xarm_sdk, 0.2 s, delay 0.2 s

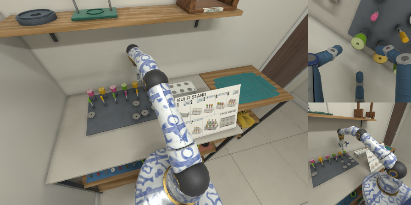R 760 46 180, 30 -18 -94, 0 98 -19, 74, tips 0 -47 147, 38 22 147, -38 22 147. Base. Head -14 50. Camera 14 133 764, 62 -15 -77, -23 -97 0
arm.set_servo_cartesian([759.6, 46.3, 179.9, -168.4, 17.3, -176.3])
arm.set_gripper_position(444)
arm.move_thumb(0.0, -47.4, 146.5)
arm.move_index(38.1, 21.8, 146.9)
arm.move_middle(-38.0, 22.2, 146.7)
base.move(0.0, 0.0, 0.0)
head.move(-13.6, 50.3)

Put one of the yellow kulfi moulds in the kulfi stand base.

arm.set_servo_cartesian([776.2, 106.5, 158.7, -168.3, 19.4, -176.2])
arm.set_gripper_position(338)
arm.move_thumb(0.0, -42.0, 146.0)
arm.move_index(31.2, 17.6, 145.9)
arm.move_middle(-31.0, 18.0, 145.8)
